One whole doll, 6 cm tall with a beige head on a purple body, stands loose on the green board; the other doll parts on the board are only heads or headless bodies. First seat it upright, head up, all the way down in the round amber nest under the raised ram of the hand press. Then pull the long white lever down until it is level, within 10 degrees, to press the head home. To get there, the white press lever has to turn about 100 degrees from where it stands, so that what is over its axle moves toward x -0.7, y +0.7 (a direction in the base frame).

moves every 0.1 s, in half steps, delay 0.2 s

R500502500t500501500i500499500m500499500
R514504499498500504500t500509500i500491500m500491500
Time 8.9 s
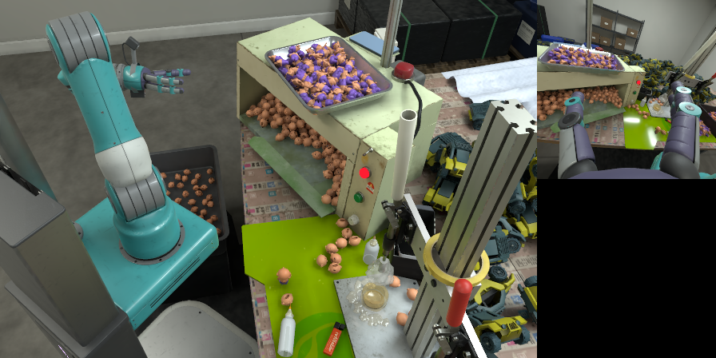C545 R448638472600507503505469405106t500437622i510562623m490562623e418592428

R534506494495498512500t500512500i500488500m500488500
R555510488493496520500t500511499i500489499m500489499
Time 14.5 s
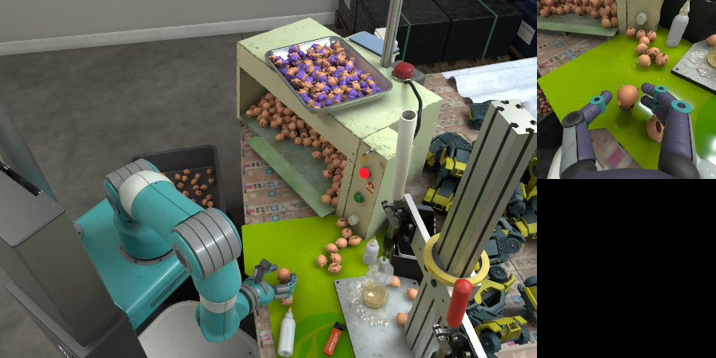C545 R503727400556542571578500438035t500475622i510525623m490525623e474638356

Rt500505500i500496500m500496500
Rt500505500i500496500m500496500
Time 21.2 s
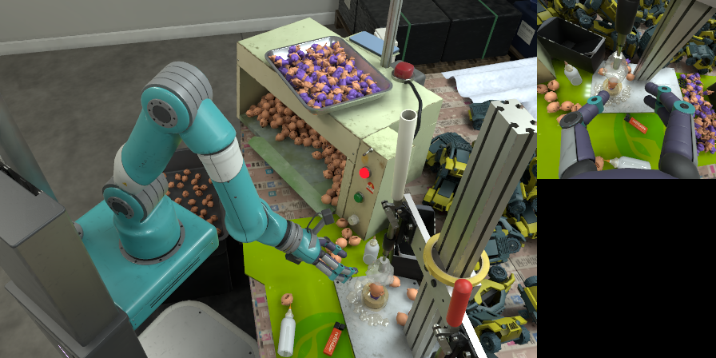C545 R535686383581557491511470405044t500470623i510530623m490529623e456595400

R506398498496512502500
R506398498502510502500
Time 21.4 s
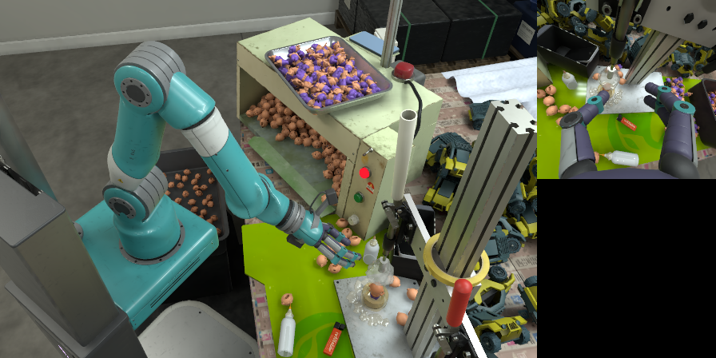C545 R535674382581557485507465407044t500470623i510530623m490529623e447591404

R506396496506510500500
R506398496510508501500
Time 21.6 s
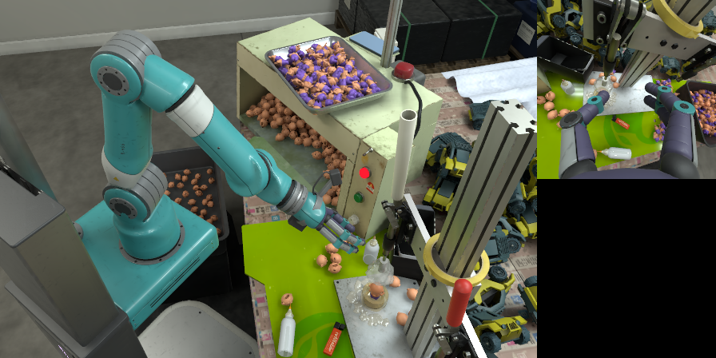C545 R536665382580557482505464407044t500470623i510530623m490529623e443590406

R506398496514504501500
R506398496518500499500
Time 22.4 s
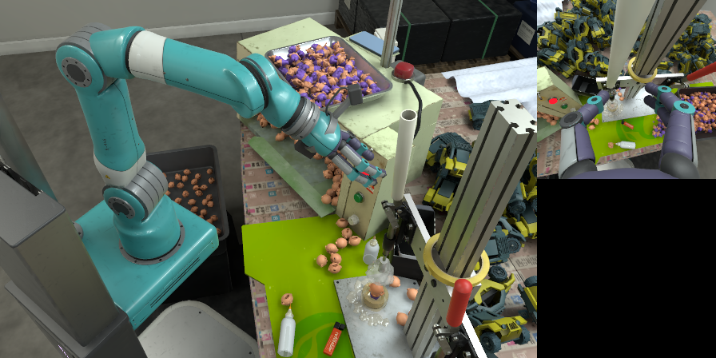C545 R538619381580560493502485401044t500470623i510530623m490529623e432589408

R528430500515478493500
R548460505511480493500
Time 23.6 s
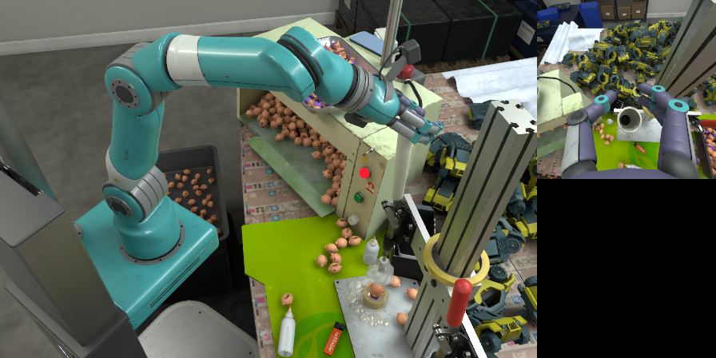C545 R555602383583553518521500402025t500481623i510521623m490520623e451593399

Rt500506500i500495500m500495500
Rt500506500i500495500m500495500
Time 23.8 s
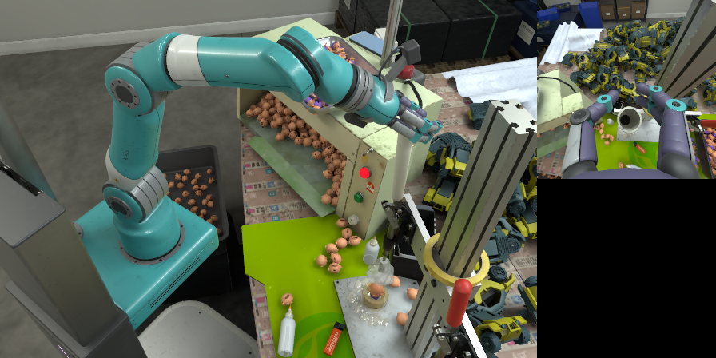C545 R555602383583553518521500402018t500485623i510518623m490518623e451593399

Rt500506500i500495500m500495500
Rt500506500i500495500m500495500
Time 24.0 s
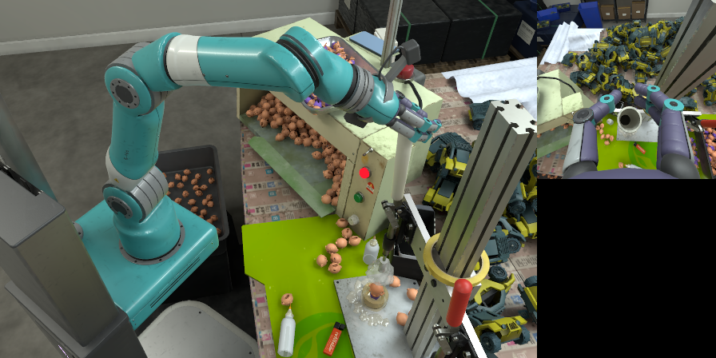C545 R555602383583553518521500402012t500488623i510515623m490515623e451593399

Rt500505500i500494500m500495500
Ri500494500m500495500
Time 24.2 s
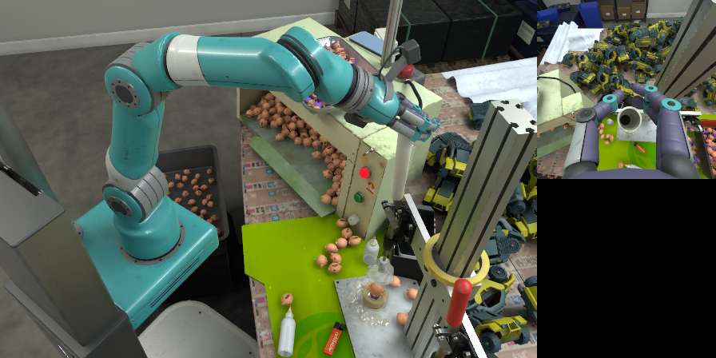C545 R555602383583553518521500402006t500492623i510512623m490512623e451593399

Ri500494500m500495500
R492504499i500494500m500495500
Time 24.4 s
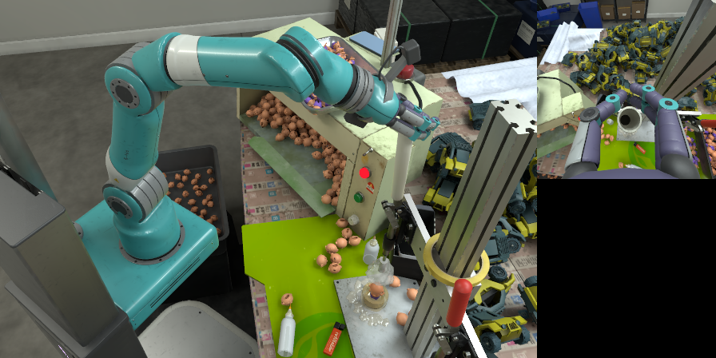C545 R555602383583553518521500402000t500495623i510509624m490509623e451593399

R476504494t500503498i500497499m500498499
R458506493500500502500t500509496i500494497m500494497
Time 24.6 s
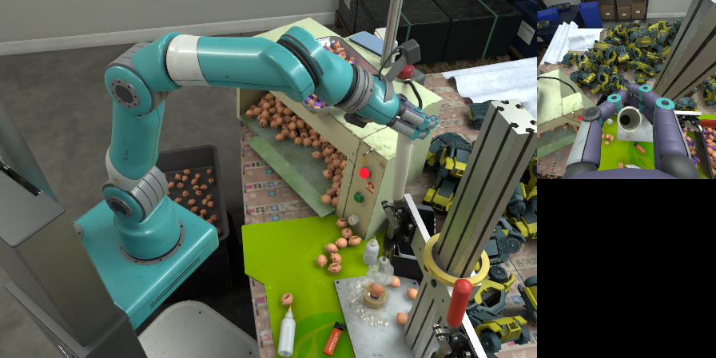C545 R555602383583553518521500402000t500496623i510506624m490507623e450593400

R444510492t500519490i500488493m500488494
R434518491498500502500t500514493i500491496m500491496
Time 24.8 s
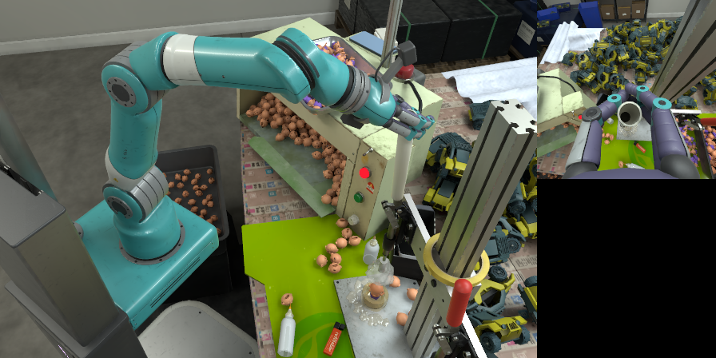C545 R553602383583553518521500402000t500496623i510504624m490505623e449592400

R424526491498500504500t500509495i500494497m500494497
R418534490500498506500
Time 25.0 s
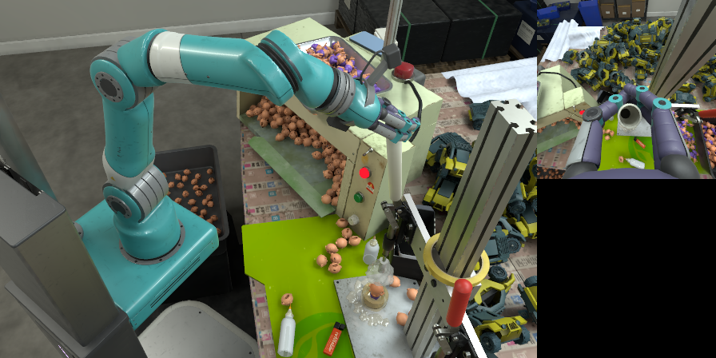C545 R547603382583553518521500402000t500499621i510503622m490504622e444591402

R420542490t500503497i500496498m500496498
R424550493500500504500t500506496i500494497m500494497
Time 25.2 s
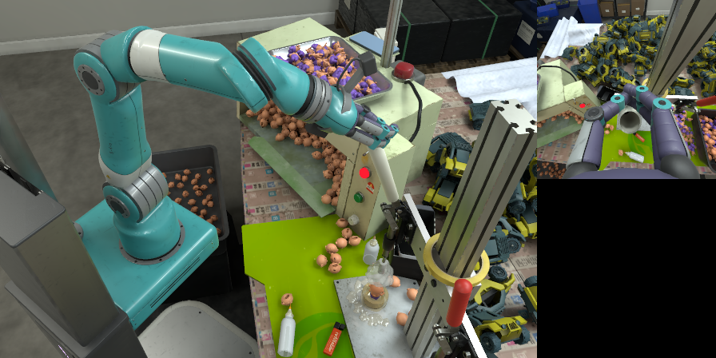C545 R539606381582554517521500402000t500500621i510503623m490504622e437590405

R428558493498500506500t500511493i500490495m500490495
R436566493498500506500t500513492i500489494m500489494
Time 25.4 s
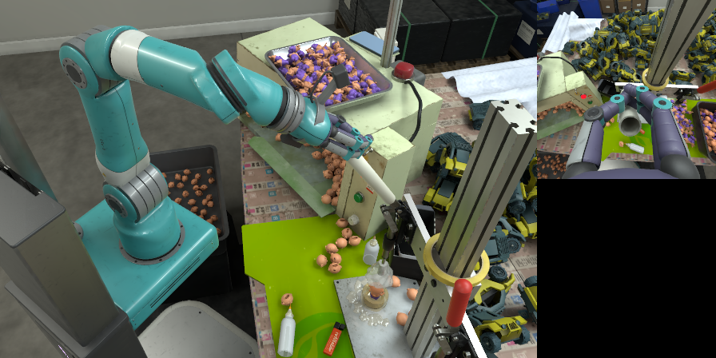C545 R531610380582555518521500402000t500500621i510504623m490504622e431589408

R444572494500500506500t500515491i500488494m500488494
R450578494t500516490i500487493m500487494
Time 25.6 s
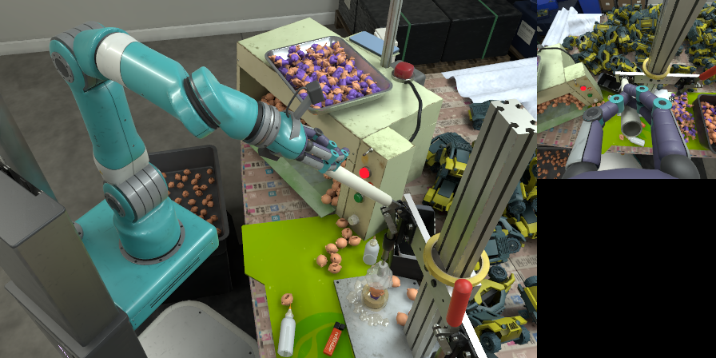C545 R523616379581556517521500402000t500500621i510503622m490504622e427589412

R456580493500500506500t500514491i500488494m500488494
R466584494t500507496i500493497m500494497
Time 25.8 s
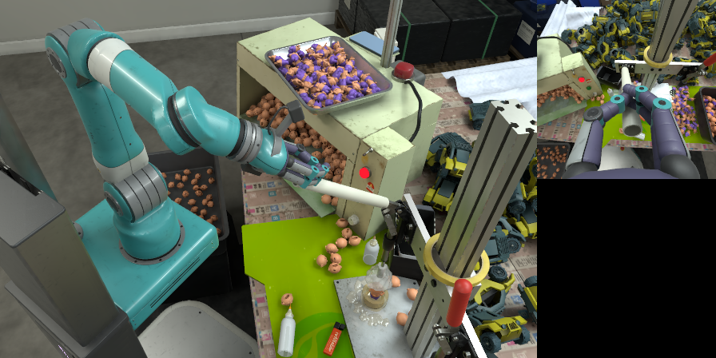C545 R516624378580557517521500402000t500501620i510502622m490503621e424590415

R474586496498500504500t500500499i500499500m500499500
R482582497498500504500t500497501i500501501m500502501
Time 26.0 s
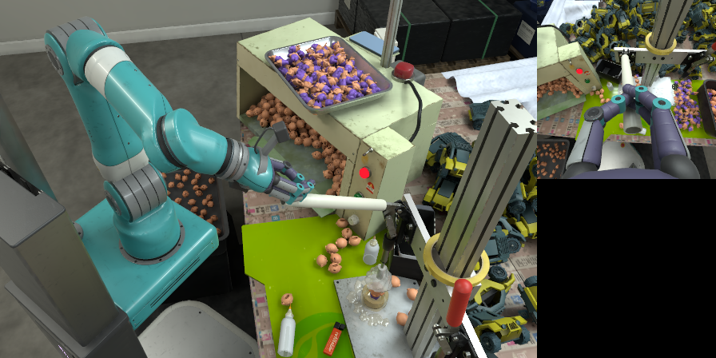C545 R510634378579559517521500402000t500502620i510502622m490502621e423590417

R490572497500500506500i500501500
R496560500
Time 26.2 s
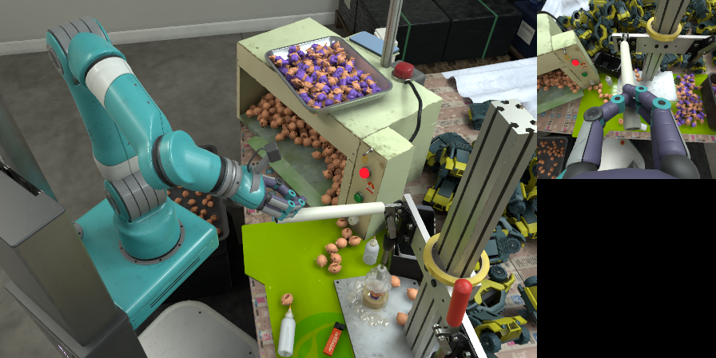C545 R508643377579559517521500402000t500499621i510503622m490503622e424590416

R500546500m500501500
R500532500
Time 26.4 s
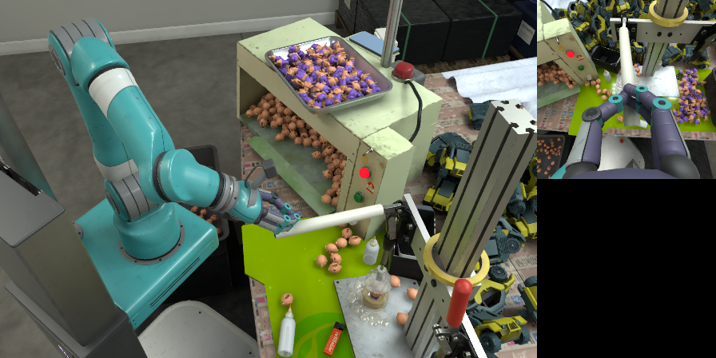C545 R507650377578561517521500402000t500498621i510503623m490504622e426589414

hold
hold
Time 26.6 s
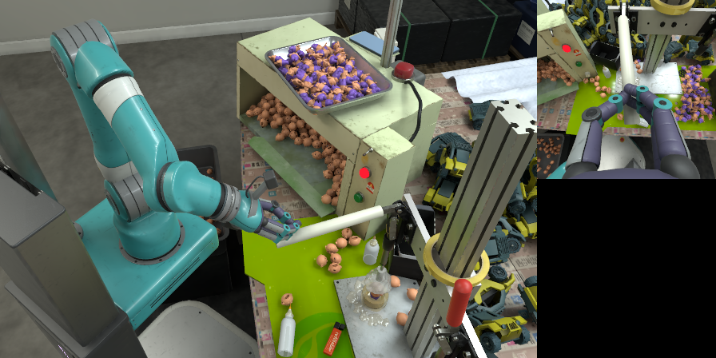C545 R507654377577561517521500402000t500498621i510504622m490504622e427589413

hold
R496484500t500495502i500505502m500505502
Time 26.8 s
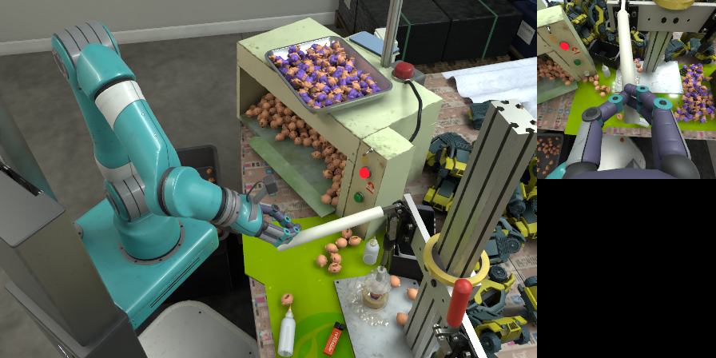C545 R507656377577561517521500402000t500498621i510504622m490504622e427589412

R490462499t500472508i500527507m500526507
R484444499t500446504i500544505m500547504
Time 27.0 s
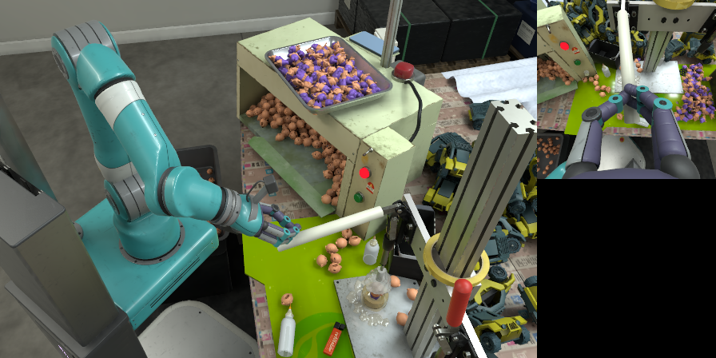C545 R507656377577561517521500402000t500498621i510504622m490505622e427589412

R480436497t500445498i500548499m500550498
R484442497i500537494m500536494
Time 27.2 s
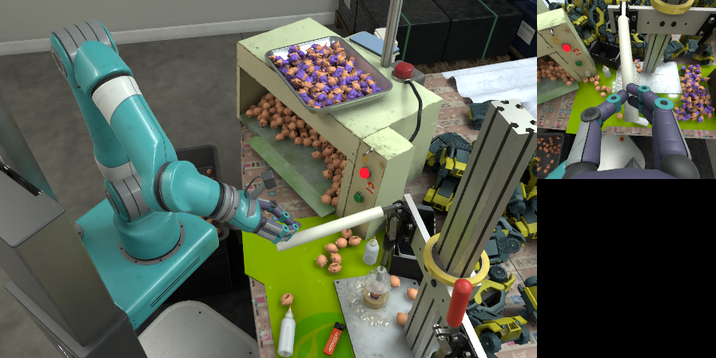C545 R506650377577561517521500402021t500483627i510518628m490519628e424590416

R488456499
R494478500
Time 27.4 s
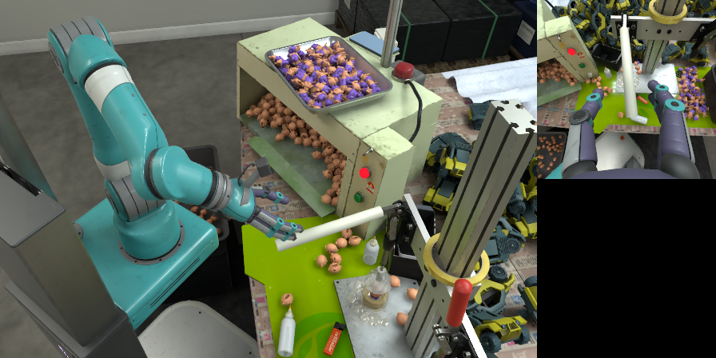C545 R503643377577561517521500402089t500446626i510548628m490551627e423590419

Rt500499499
Ri500501499
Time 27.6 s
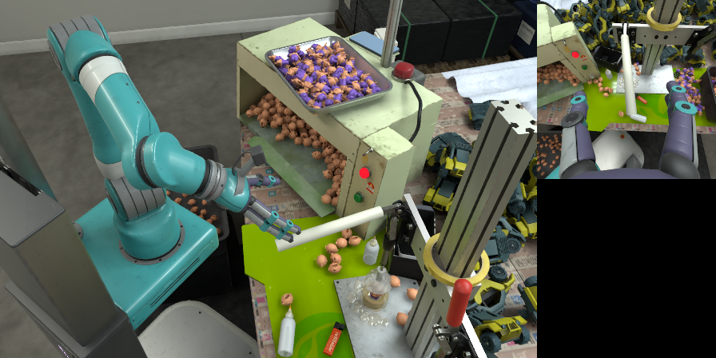C545 R502639377577561517521500402106t500438623i510559625m490560624e422590420

hold
R500502500
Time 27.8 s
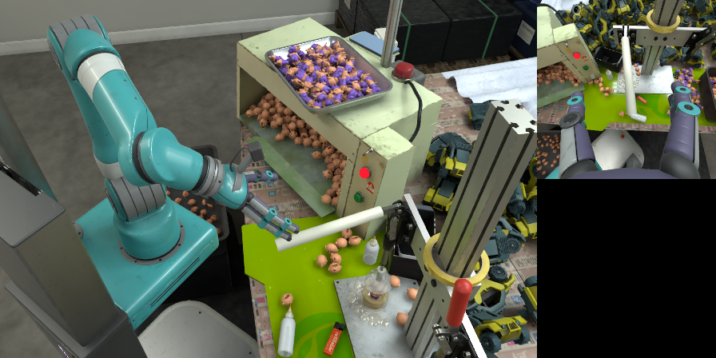C545 R502638376577561517521500402106t500437623i510563623m490563623e422590420

hold
hold
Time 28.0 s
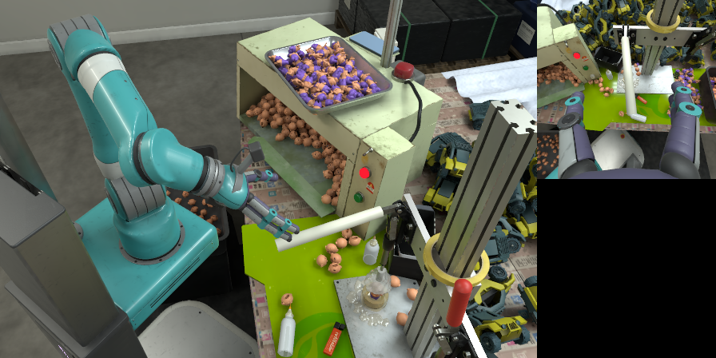C545 R502638376577561517521500402106t500437622i510562623m490563623e422590420

hold
hold
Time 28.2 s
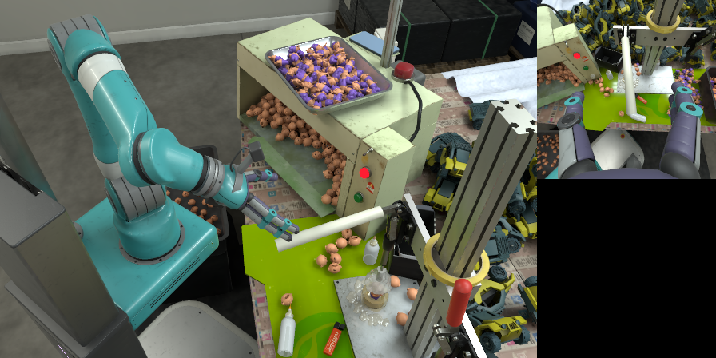C545 R502638376577561517521500402106t500437622i510563623m490563623e422590420

hold
hold
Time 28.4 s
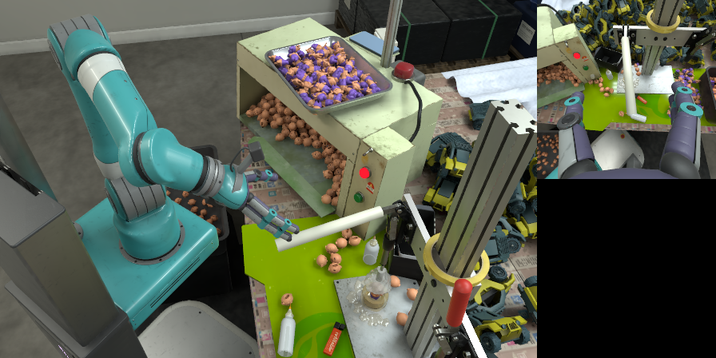C545 R502638376577561517521500402106t500437622i510563623m490563623e422590420

hold
hold
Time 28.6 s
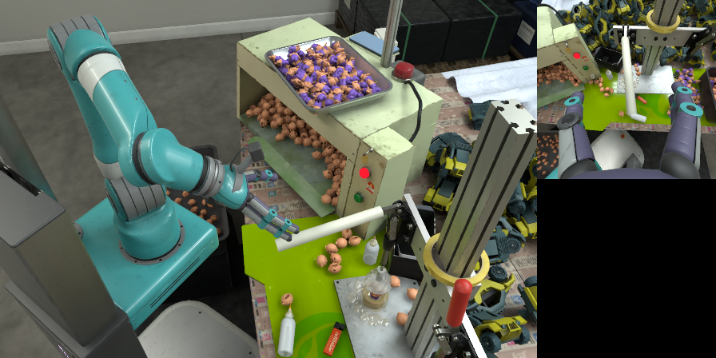C545 R502638376577561517521500402106t500437622i510563623m490563623e422590420

done
